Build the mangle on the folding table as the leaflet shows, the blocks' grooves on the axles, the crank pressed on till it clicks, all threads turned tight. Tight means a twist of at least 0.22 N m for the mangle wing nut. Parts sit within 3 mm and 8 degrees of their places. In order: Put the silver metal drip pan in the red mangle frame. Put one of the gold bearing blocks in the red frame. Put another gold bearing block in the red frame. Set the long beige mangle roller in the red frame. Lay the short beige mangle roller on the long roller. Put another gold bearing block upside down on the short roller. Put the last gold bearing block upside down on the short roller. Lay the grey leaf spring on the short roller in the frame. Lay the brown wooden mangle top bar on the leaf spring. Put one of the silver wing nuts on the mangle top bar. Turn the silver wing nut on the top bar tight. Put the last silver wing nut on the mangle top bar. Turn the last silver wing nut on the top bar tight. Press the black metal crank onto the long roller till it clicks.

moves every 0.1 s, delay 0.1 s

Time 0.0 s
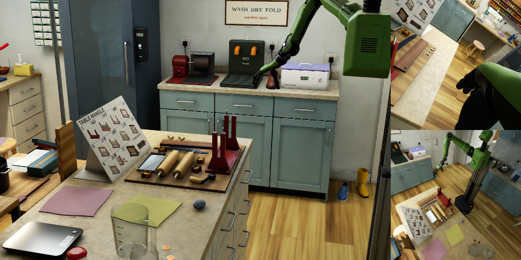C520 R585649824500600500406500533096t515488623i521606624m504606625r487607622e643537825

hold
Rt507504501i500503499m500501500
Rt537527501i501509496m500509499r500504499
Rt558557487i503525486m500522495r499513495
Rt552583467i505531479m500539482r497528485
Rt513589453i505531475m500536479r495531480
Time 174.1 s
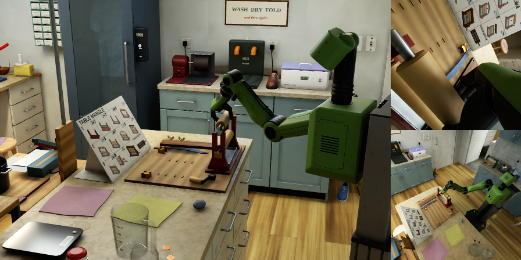C520 R529670755537585537408530525036t516520624i525570625m507572626r490543555e579663696

R500507499
R500507499
R500510499
R500514499
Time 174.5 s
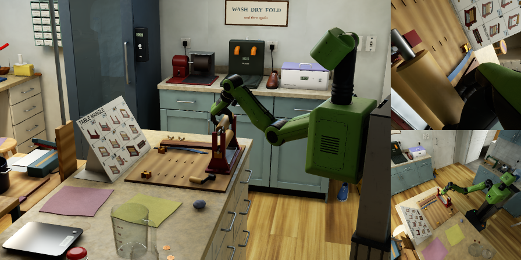C520 R529675755537585538408529525036t516520624i525570625m507572626r490543555e581665695

R500518499
R501519499
R500516499500500500500
R500509499
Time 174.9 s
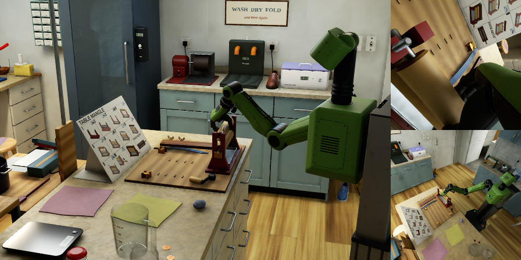C520 R529683755538584538408530525036t516520624i525570625m507572626r490543555e583669694

hold
hold
hold
R501499499t501519496i498491498m499490497
Rt500501500i500499500m500499500
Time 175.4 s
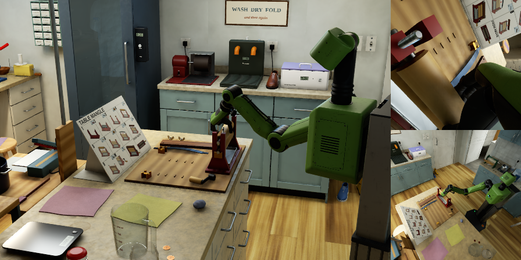C520 R529685755538585538408530525036t516520624i525570625m507572626r490543555e583670693

Rt500499500i500501500m500501500
Rt500498500i500503500m500503500
Rt500497500i500503500m500503500
Rt500494499i500507499m500507499r500499503
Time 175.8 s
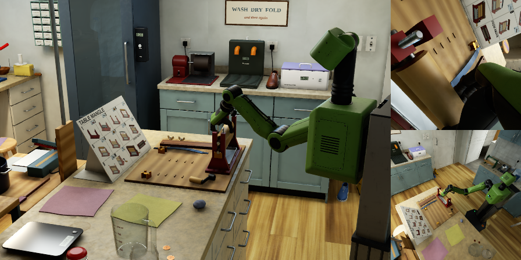C520 R529685755538584538408530525042t516517625i525574626m507575626r490543555e583670694

Rt499492499i499510499m499509499r500498506
Rt499495500i499508500m499506500r500498508
Ri499503500m499502500r500498506
Rt500501500r500499505
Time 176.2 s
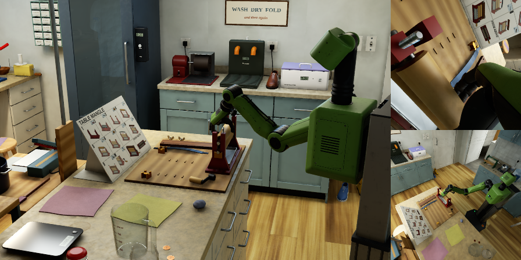C520 R529685755538584538408530525058t515510624i524583625m507583626r490541562e583670694

Rt500501500
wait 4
R500500500
hold
hold
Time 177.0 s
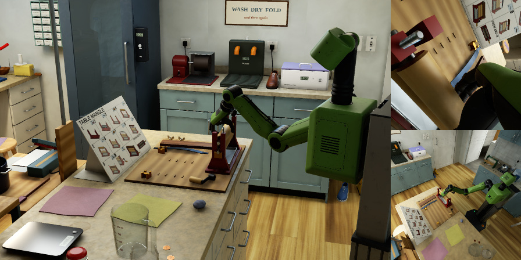C520 R529685755538584538408530525056t515511624i524582625m506583626r490540566e583670694

R497493497
R494486494499499501500
R493484493499499501500
R494486494499499501500
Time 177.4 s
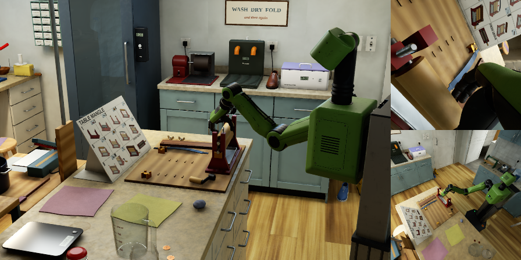C520 R527680753537585538407529524056t515511624i524582625m506583626r490540566e581668693

R496492496
hold
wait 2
Ri500501500m500499500
Rt500495501i498507501m499488496
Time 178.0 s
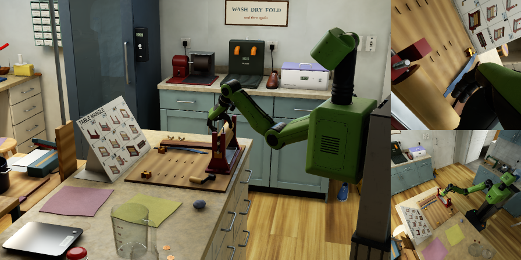C520 R526679752536586537407529523056t515511624i524582625m506582626r490540566e580667693

Rt500486501i495515501m499470480
Rt500480499i494519499m499465461
Rt500482498i493516498m500475456
Ri496509498m501490469
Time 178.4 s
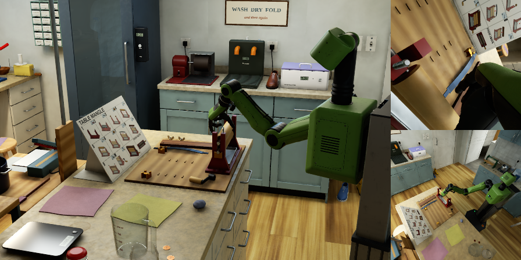C520 R526678752536586537407529524066t515493624i518602625m505546589r490540566e580667693

hold
Rm501499495
hold
R503495503500501499500t500508501i499492501
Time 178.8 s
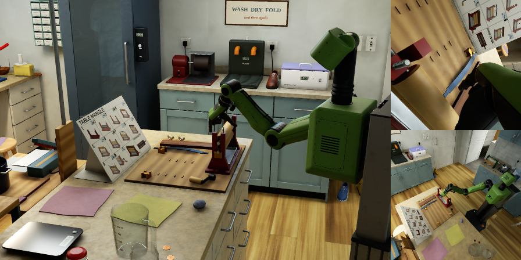C520 R526678752536586537407529524071t515488623i516606624m506544574r490540566e580667693

R509487508499502498500t500516501i499484501
R518478515499504496500t500515501i500484501
R526474520498505495500t500512500i500487500
R530476523497508495500t500513500i500487500
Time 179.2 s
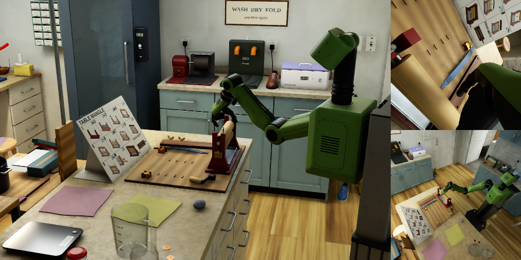C520 R533671757542584534410534528047t515504624i515588625m506543574r490540566e581660698

R528486522497510497500t500513500i500488500
R521494518498510499500t500510500m500500499
R512498512500508501500t500501500i500498500m499500500
R505499507501505502500t500502500i500499500
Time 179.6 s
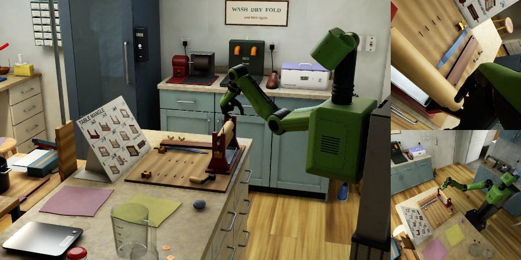C520 R543667765547584525415536538029t515516624i515577625m506543574r490540566e584655704

Rt501509499i501489499m500500499r500500499
Rt500502500i500499500m500500501r500500501
R500500500500500500500t500508499i500492499m501500500r500500499
Rt499497500i499505500m500500501r500500501
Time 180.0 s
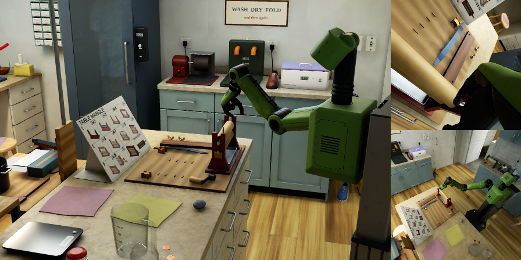C520 R543667765547585525415535540023t515520624i515572625m506543574r490540566e584655704

hold
B500500502
B500500510
B500500522
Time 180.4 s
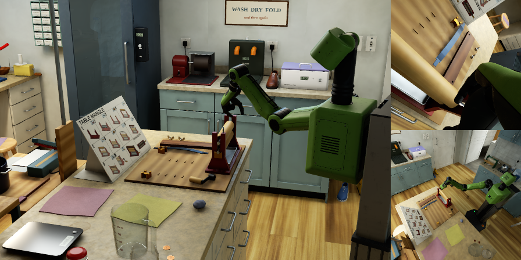C520 R541667765547585525415535539026t515518624i515576625m506543574r490540566e583655704

R498500499 B500500534
R498500498 B500500545
B500500554
R499500499 B500500563
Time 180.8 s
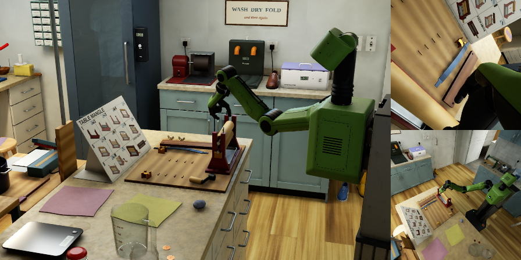C520 R520667754543585531411535528026t515518624i515576625m506543574r490540566e569655698

B500500569
B500500575
B500500579
B500500581
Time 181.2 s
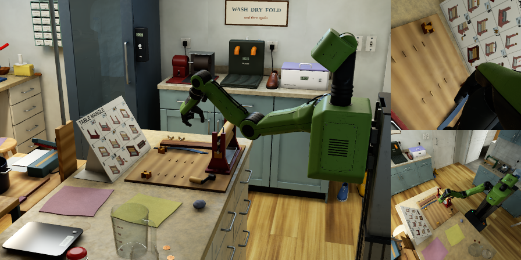C520 R488667729536585539407535509026t515518624i515576625m506543574r490540566e548655685

R500500499 B500500581
B500500579
B500500576
R500499499 B500500571
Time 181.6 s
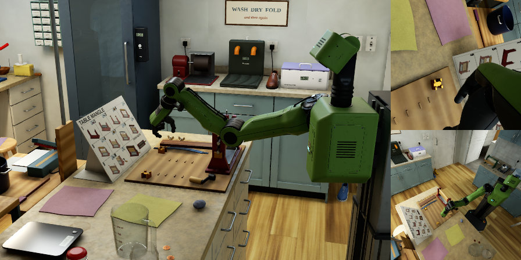C520 R460667695526585546407535487026t515518624i515576625m506543574r490540566e529655666

B500500566
R500499500 B500500557
B500500548
R501500501 B500500537
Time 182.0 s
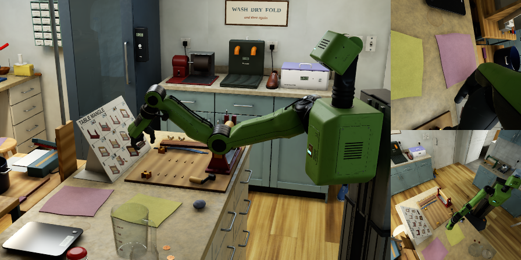C520 R445667666517585550411535471026t515518624i515576625m506543574r490540566e517655650

B500500527
R500500501 B500500515
R500499502
hold
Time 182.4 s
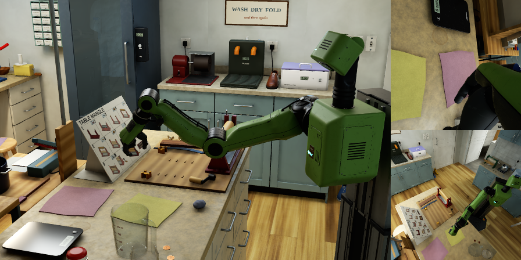C520 R441667657515585551413535467026t515518624i515576625m506543574r490540566e514655644

hold
R500500499
hold
hold
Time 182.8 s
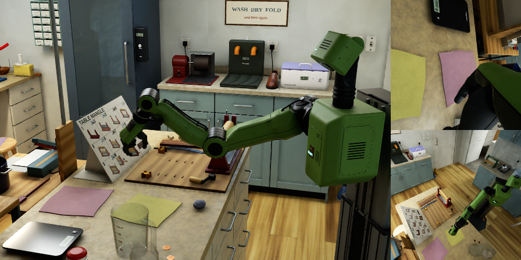C520 R442667657515585551413535467026t515518624i515576625m506543574r490540566e514655645

hold
R501506506499504499500
R501514511498508499500
R500519516497513500500
R498520519497516502500
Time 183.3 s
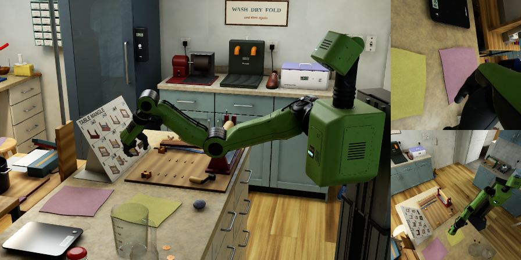C520 R442670660519585548410536473026t515518624i515576625m506543574r490540566e515656647

R497520520497517504500
R496520519497517505500
R495519520497517506500
R494520522497517507500
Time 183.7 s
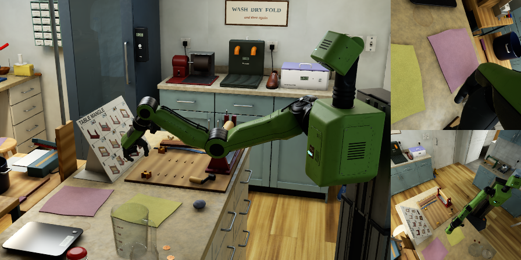C520 R441679668525589538405530495026t515518624i515576625m506543574r490540566e517658651

R495522525498517507500
R496524528498517507500
R497525532499517508500
R498527536499516509500
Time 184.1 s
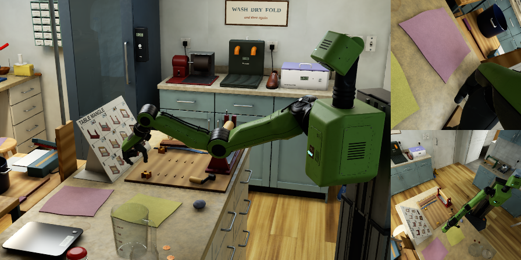C520 R439689679525593528404520518026t515518624i515576625m506543574r490540566e520660657

R499528540500515509500
R501528542501514509500
R503525540502512509500
R504521535502509508500
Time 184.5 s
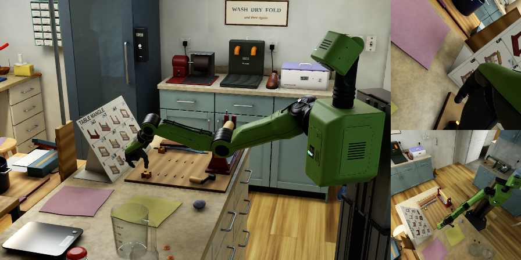C520 R439701696519595524408508539026t515518624i515576625m506543574r490540566e525663664

R505516527502507506500
R504511519501505504500
R502506509
hold
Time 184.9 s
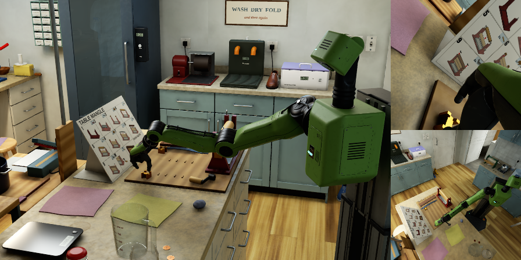C520 R440707706514596524412501547026t515518624i515576625m506543574r490540566e527664667

hold
R501500500
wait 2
R501506500
R501513501
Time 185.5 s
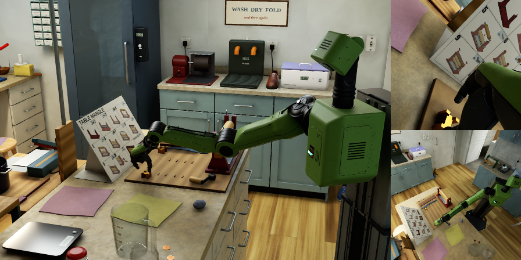C520 R440707706513596524412500547026t515518624i515576625m506543574r490540566e528664668

R502517501
R502517502
R502516503
R501513503
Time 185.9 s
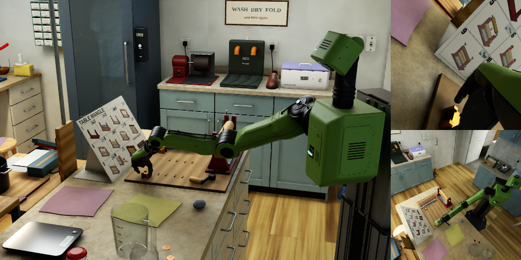C520 R441714707514596524412501547026t515518624i515576625m506543574r490540566e528666667

R501508501
hold
Ri500501501
R500502500500500500500t501499501
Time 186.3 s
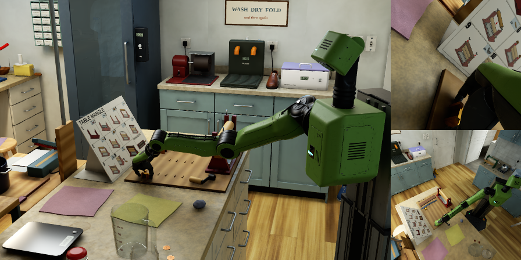C520 R441717708513596524412500547026t514518624i515575625m506543574r490540566e528666667

Rt501504501i501497501
Rt501512500i501489500
Rt500504500i500495500
Rt501506499i501494499m500500498r500500498
Rt501505499i501494499m500500497r500500497
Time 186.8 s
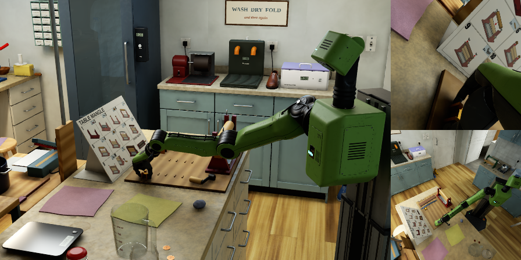C520 R441716708513596524412500547019t514523625i515571626m506543574r490540566e528666667

Rt501505499
Rm500500497r500501498
hold
hold
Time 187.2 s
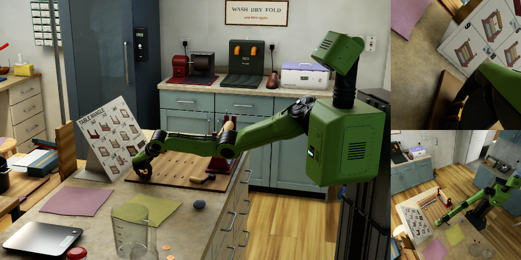C520 R441717708512596524412499547015t515526624i515569625m506543570r490541563e528666667

R502499502
R503496504501501499500
R503494505r500500499
R503492505501501500500i500497499
R504493506501502499500
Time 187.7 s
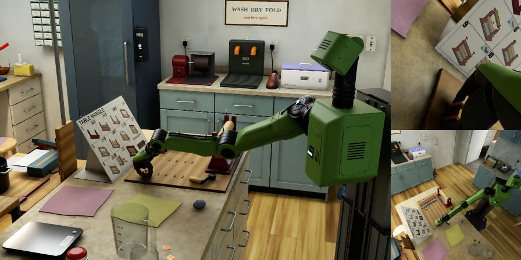C520 R442715709513596525412500548015t515526624i516568625m506543570r490541562e529666668

R504495507t500503499
R504496507501502499500
R504497507
R505499508501502500500
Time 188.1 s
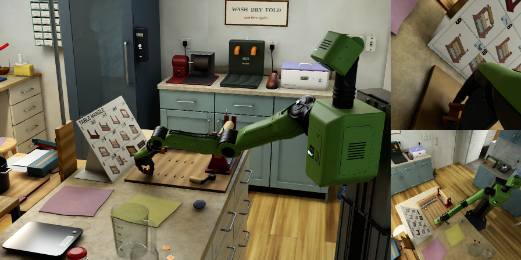C520 R444713712515596526413500550015t515526624i516568625m506543570r490541562e530665670

R505500508
R505502508501501499500
R504504507500501499500
hold
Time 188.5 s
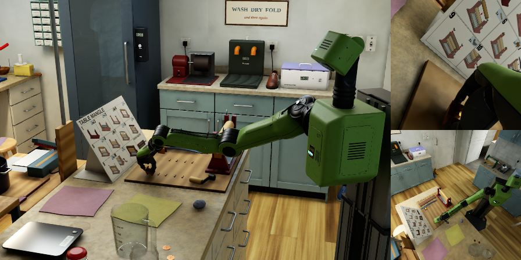C520 R446713716516595526414500552015t515526624i516568625m506543570r490541562e530665671

R501501501
hold
hold
hold
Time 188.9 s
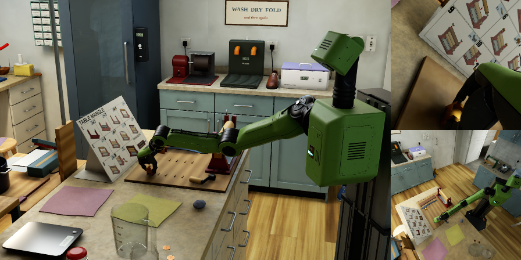C520 R446714716516595526415500552015t515526624i516568625m506543570r490541562e530665671

hold
Rt501507499i500494499m500500499r500500499
Rt502511498i501490498m500500497r500501497
hold
Ri501490498m500500497r500501497
Rm500500497r500501497
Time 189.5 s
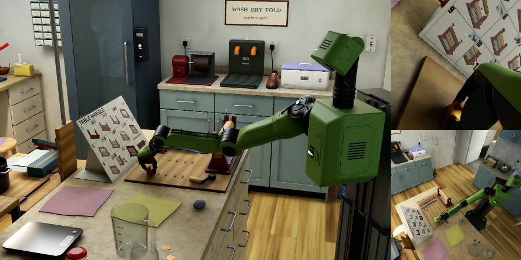C520 R446714716516595526415500552013t515527624i515567625m506543567r490542559e530665671

hold
Rm500501498
R500495500500500500500
R500486500500500499500
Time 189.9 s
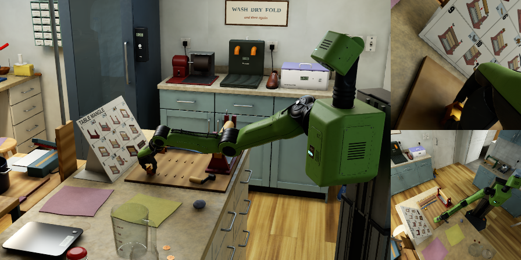C520 R446714716516595526415500552014t515527624i515567625m506544564r490543556e530665671

R497479502501501501500
R494478505502501506500
R491479509503501511500
R488477511504501514500
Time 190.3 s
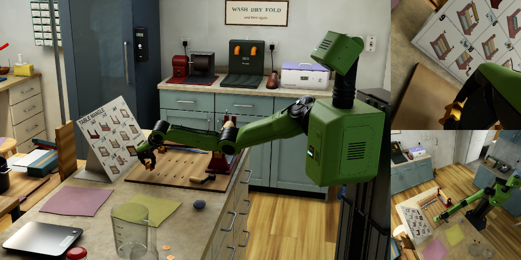C520 R444706718512595528415495553014t516527624i515567625m506544564r490543556e531664673

R486473510504500517500t500513497i502487497m500501499r500501499
R487470509504500518500t500516496i503484496
R489469508503501517500t500518495i503482494
R491469507502501517500t501520494i503480493
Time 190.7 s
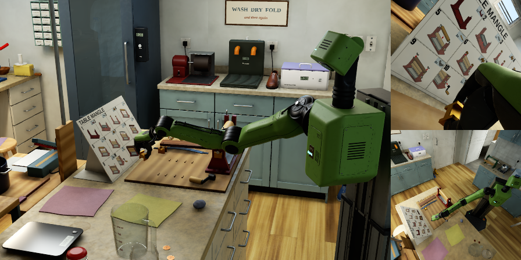C520 R438694722489594533420472553014t515527624i516567625m506545563r490544556e535665678

R493468506501501518500t502523493i503477492
R496468505499501518500t502524492i503477492
R497468504498502517500
R498469502497502517500
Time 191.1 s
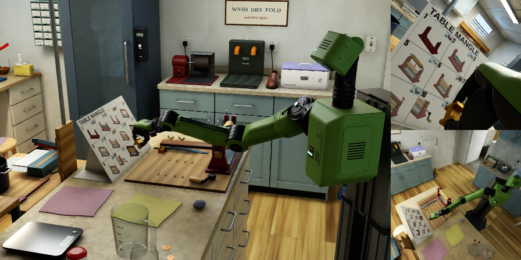C520 R435681725467588534430453554013t515527624i515566625m506545563r490544555e540665684

R498470499496501516500
R497473497497499514500
R497478496498498511500
R497482496498498508500
